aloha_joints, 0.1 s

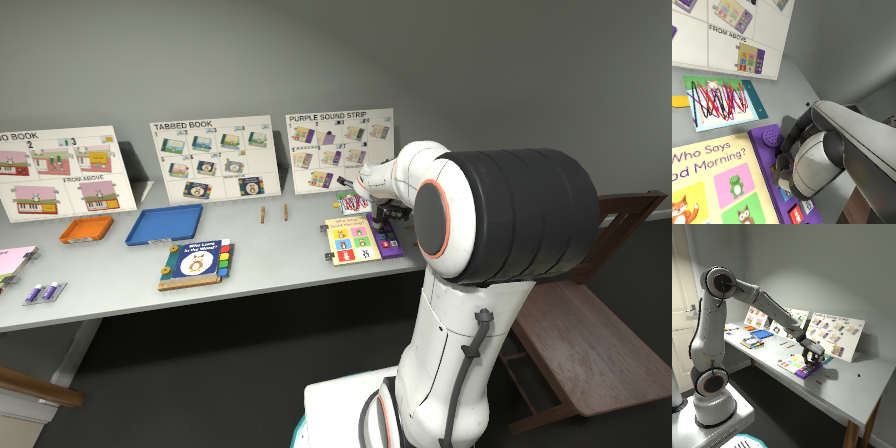R joints 6 8 119 -59 41 71, 597 -135 29, 0 0 -100, 63 -78 1, 0, tips 25 53 155, 26 79 157, 9 64 89, -14 61 79, -31 59 72. Torso joints 370. Base. Camera 21 141 639, 70 -13 -70, -19 -98 0
[0.100, 0.132, 2.084, -1.033, 0.710, 1.245, 0.00, 0.025, 0.053, 0.155, 0.026, 0.079, 0.157, 0.009, 0.064, 0.089, -0.014, 0.061, 0.079, -0.031, 0.059, 0.072, 0.370, 0.000, 0.000, 0.000]

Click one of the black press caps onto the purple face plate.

[0.102, 0.140, 2.090, -1.045, 0.699, 1.266, 0.00, 0.025, 0.060, 0.152, 0.027, 0.071, 0.152, 0.009, 0.064, 0.089, -0.014, 0.061, 0.080, -0.030, 0.059, 0.073, 0.370, 0.000, 0.000, 0.000]
